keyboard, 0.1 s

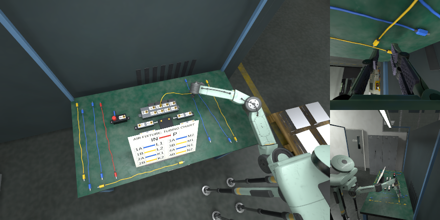R 386 1121 736, 46 73 50, -72 -2 69, 27. Base. Camera 1189, 7 90 43, 100 -8 0

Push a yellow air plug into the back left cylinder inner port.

> d5 w2 i2 e4 j1
